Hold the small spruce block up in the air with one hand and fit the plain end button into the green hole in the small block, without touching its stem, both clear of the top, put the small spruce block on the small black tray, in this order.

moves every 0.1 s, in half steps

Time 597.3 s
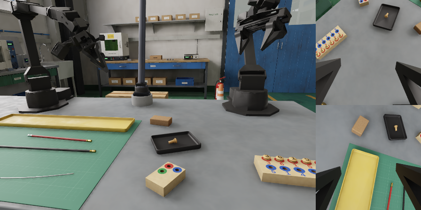C516 R455518414548584477506470405066 L566503397456581462446510584066

R504484498498500496500 L499492497497500501500
L495494492497504498500
L491498485493510493500
L481508467485526483500
L469516447473544471500
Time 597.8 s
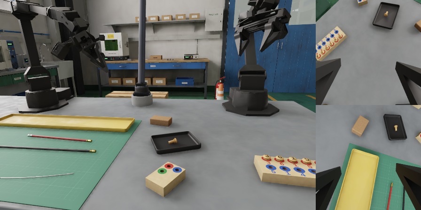C516 R455518414548584477506470405066 L566504396456582463449512585066

L456528427462562459500
L442540411454574449500
L432546402448582443500
L427548399445586441500
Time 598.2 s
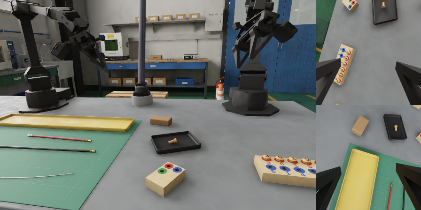C516 R455518414548584477506470405066 L557512384464585461494540592066

L422548399444588443500
L421550398441588444500
L418552398440588445500
L413552402440588445500
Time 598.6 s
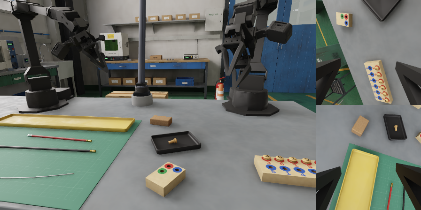C516 R455518414548584477506470405066 L545522369469582452552556564066

L408552406442590446500
L403552410441590448500
L400554411439592450500
L396556413437592453500
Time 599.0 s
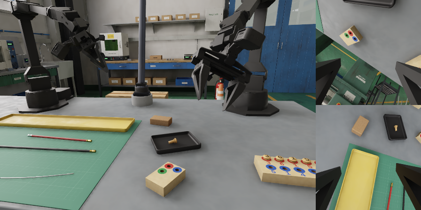C516 R455518414548584477506470405066 L531534355467576444589545509066

L394558416438592456500
L392560420436590459500
L403554429443580466500
L420542440449566475500
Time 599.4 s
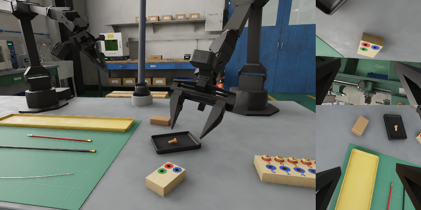C516 R455518414548584477506470405066 L515546345455567441586516452066

L447524450463546484500
L461512473478530491500
L477496483486516496500
hold
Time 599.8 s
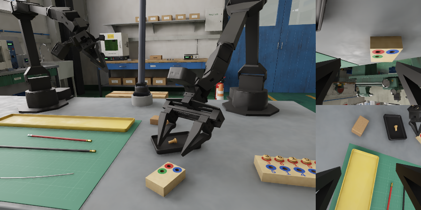C516 R455518414548584477506470405066 L509551340449563442575500434066

L493484489493502503500
hold
hold
hold
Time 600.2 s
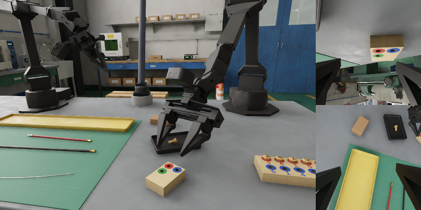C516 R455518414548584477506470405066 L509552339448562441574499433066

L500480488498498506500
L505478484499496509500
L516488482501492510500
L524498477504492509500
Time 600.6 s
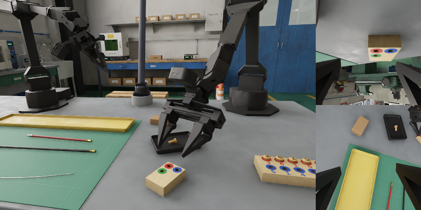C516 R455518414548584477506470405066 L510551338448562441576502435066

L522508473504492509500
L512518470504492509500
L495522471
L479518473497500505500
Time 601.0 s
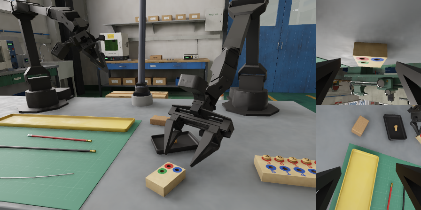C516 R455518414548584477506470405066 L513556335448562441578506438066

L473514476
L475506479
L478498482
hold
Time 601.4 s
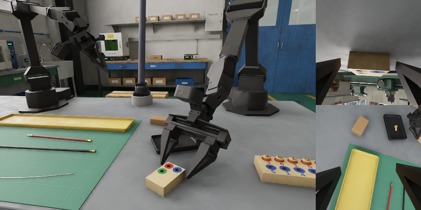C516 R455518414548584477506470405066 L510560333448562441578506438066

hold
hold
hold
L490482494495500504460
L490482494495500504460
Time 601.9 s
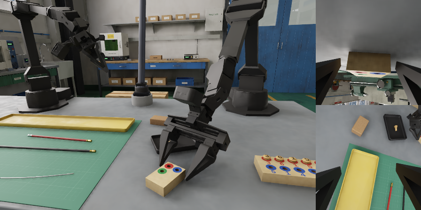C516 R455518414548584477506470405066 L510560332448562441578506438065

L490484494495500504460
L490484494498500503460
L492486495498500503460
L492486495498500503490
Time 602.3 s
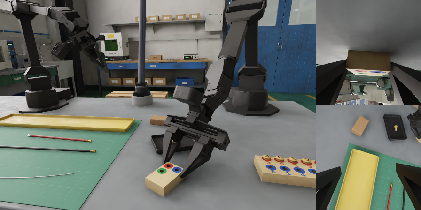C516 R455518414548584477506470405066 L510560332448561441578507438044

R503486495497496498500 L493476493496502502490
R506488490493490500500 L493460493495502504490
R513488480485474505500 L490446501492504505500
R521486466474456512500 L487434513491510506500
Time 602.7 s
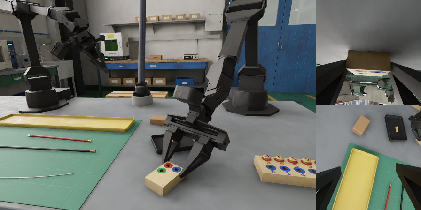C516 R455518414548585478513468406066 L509560332447562441578507438044

R529484454463434517500 L473422535486520510500
R534484446457418520500 L457420565480536516500
R535486442453408522500 L439420592470550521500
R537486438451404521500 L429420611463556529500
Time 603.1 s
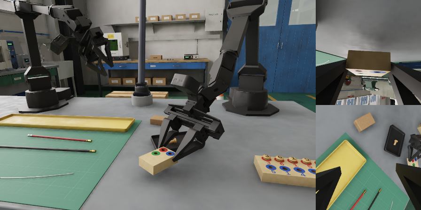C516 R459518407547586480555454431066 L506553340436555446568507427044

R537486438449402520500 L427420622457556534500
R539484439448400519500 L433420628454552539500
R537484438449400517500 L443426620456544539500
R537484438449400517500 L455438601461534535500
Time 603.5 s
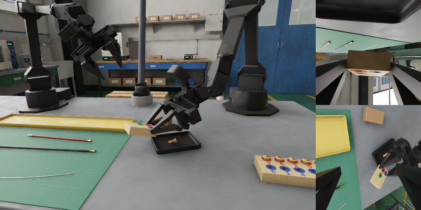C516 R465519398546587482587452489066 L495546360415533460542497409044

R535484437448400515500 L468450572471524527500
R534484439448400515500 L482462543481514519500
R535484442448400512500 L492476521490506512500
R535486442448400512500
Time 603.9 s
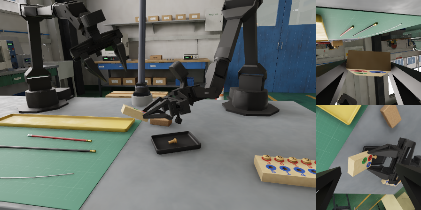C516 R470519389546588485579468553066 L491541370408518466532489406044

R535486442446400511500
R535488442447400509500
R532488442445402508500
R528488444449408506500
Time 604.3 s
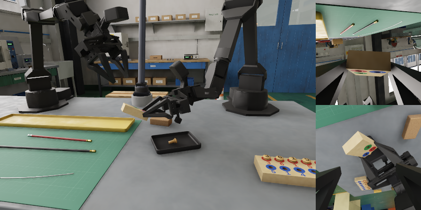C516 R475521380547587487534496594066 L491541370407517466532489406044

R524484451455422504500
R517482461464440501500
R512480474475462498500
R507478485485480498500
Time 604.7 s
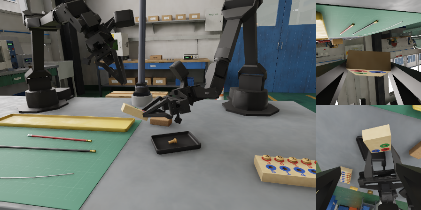C516 R478522374549586488495517598066 L491541370407517466532489406044

hold
hold
hold
R509486501498496499500
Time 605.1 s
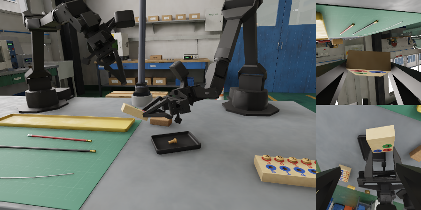C516 R478522373549586488492519598066 L491541370407517466532489406044

R513496506500492500500
R520518513504486505500
R524538518508480510500
R528552520509480513500
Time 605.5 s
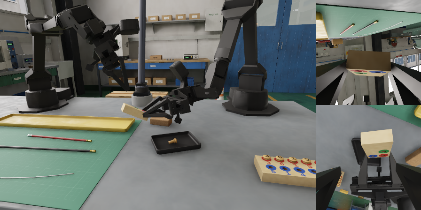C516 R480526374546588493486515598066 L491541370407517466532489406044

R528554520508480510500
R525550516506488506500
R522540509
R520526506
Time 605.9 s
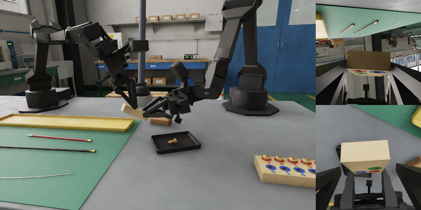C516 R483539377540592502477508597066 L491541370407517466532489406044

R518512502498498496500
R513502501
hold
L497490501
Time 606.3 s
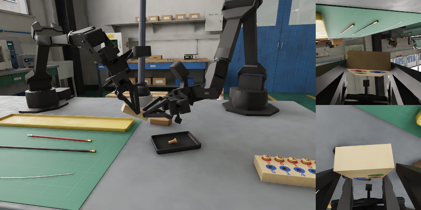C516 R484542377540592502476508597066 L491541370407517466532489406044

hold
hold
R509484501498500496460
R509484501498500496460
R509484501498500496460
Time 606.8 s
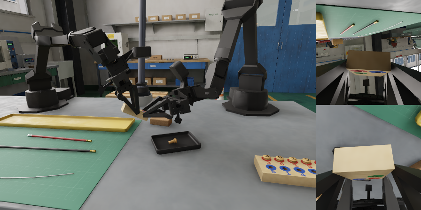C516 R484542377540592502476508597049 L491541370407517466532489406044

R507482500498500496460
R509482501498498496460
R509482501498498496490
R509482501498498496490 L499490497499500502516
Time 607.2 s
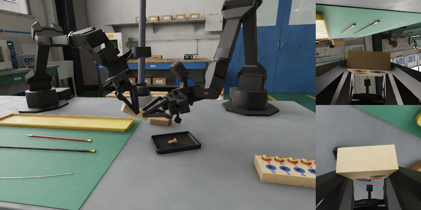C516 R484542377540592502477508597044 L491541370407517466532489406044

R509482501498498496490
hold
hold
R506464502496500495500 L505484496498500503500
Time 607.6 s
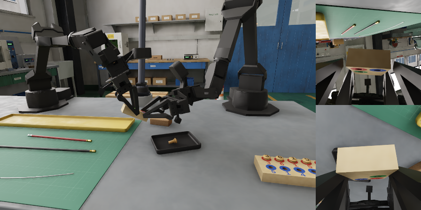C516 R484543377539592502476508597044 L491541370407517467532489406060

R502444501495500492500 L512474496497500505500
R502428511496500491500 L525468497
R508418529499500490500 L541466502500502504500
R514410556506500490500 L553466503506508499472
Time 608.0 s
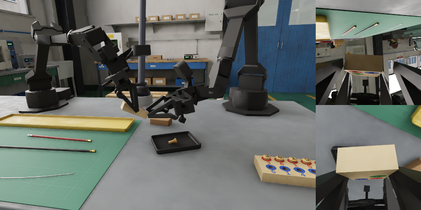C516 R483540379540592503477506597044 L495541371407518468531490405060

R527414588515500491500 L559474500511514490500
R538422616523498491500 L569488489517516477500
R545428635527496491500 L576500482517518466500
R546432640529496492500 L581506473516516456500
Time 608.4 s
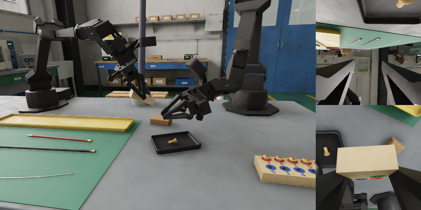C516 R488535396541590517477492597044 L506543370408534480522502402032

R541432637529496492500 L584506465508514450500
R534436621524496492500 L581504462501508451500
R526438597520496491500 L570500464495504456500
R518442568513498491500 L553492469491502466500
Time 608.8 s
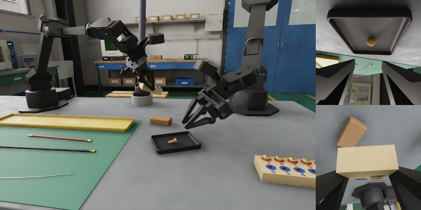C516 R494533414541586531476478594044 L519548366420559486519503402032

R511448542507500493500 L531484477
L513478482489502491500
L504474486
hold
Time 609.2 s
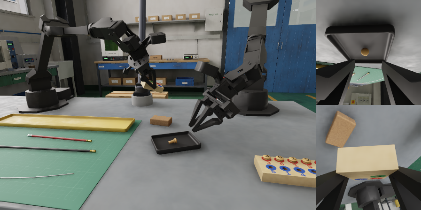C516 R495532417541585533476475594044 L522549365425564487518501402032

hold
L490484494495498504500
L479498499496496507500
L467510500495494511500
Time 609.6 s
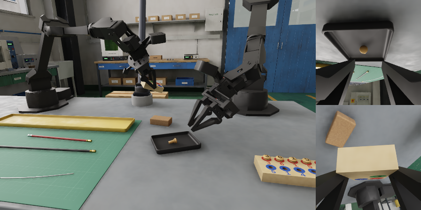C516 R495532417541585533476475594044 L521548365424563485519499402032

L459524505499490513500
L458530502499488513500
L462528497500486512500
L465522492497490508500
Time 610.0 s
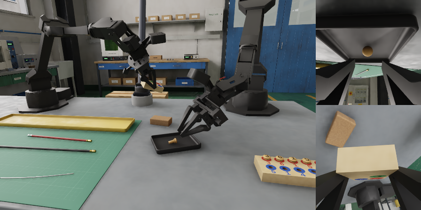C516 R495532417541585533476475594044 L515554365421558480523499403032

L468514487
L474510486498496503500
L477502483
L482498487
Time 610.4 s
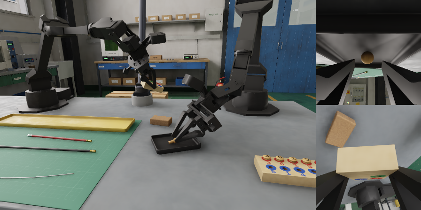C516 R495532417541585533476475594044 L511557364421557479525499403032

L486494489
hold
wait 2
L497484493
L503478495
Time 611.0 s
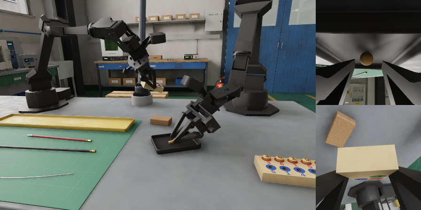C516 R495532417541585533476475594044 L511557364421557479526500403032

L508472498
L513464499497500505500
L518462502
L519466503
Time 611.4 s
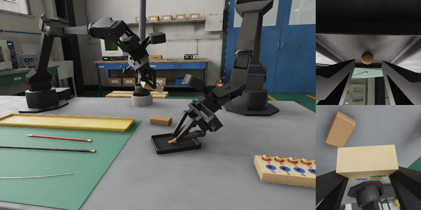C516 R495532417541585533476475594044 L512556365421557479525500403032

L517480504497498505500
L511492502
L498494499
L490492496496500507500
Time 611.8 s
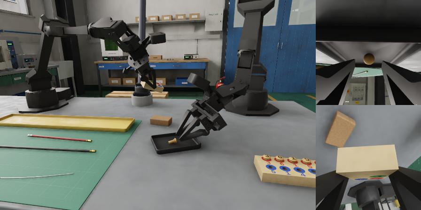C516 R495532417541585533476475594044 L515556365420557479526500403032

L489494495
hold
hold
L492490497
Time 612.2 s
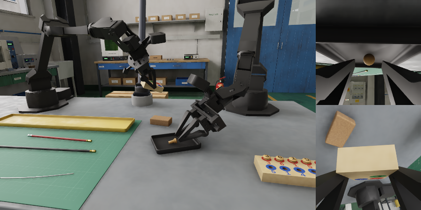C516 R495532417540585533476475594044 L514557365420555478526500403032

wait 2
L492494495497500501500
L489498491
L486504489
L484504488
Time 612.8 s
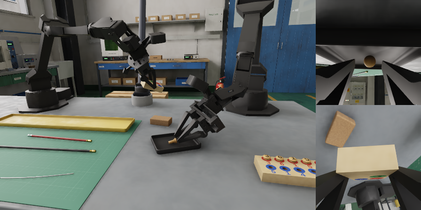C516 R495532417540585533476475594044 L513558365420556479526500403032

L486500489
L488496490
hold
hold
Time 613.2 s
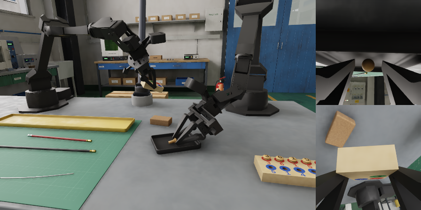C516 R495532417540585533476475594044 L512559365420556478526500403032

hold
L494492494497500501468
hold
hold
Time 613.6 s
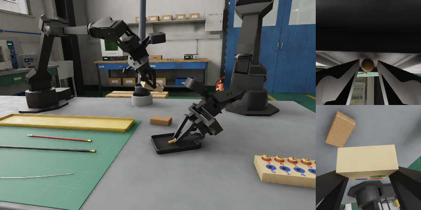C516 R494532417540585533476475594044 L512559365420556478526500404017

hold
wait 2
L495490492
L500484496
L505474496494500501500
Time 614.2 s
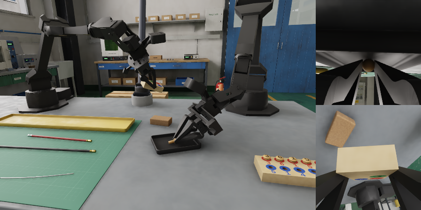C516 R494532417540585533476475594044 L512559365420556479526501404013

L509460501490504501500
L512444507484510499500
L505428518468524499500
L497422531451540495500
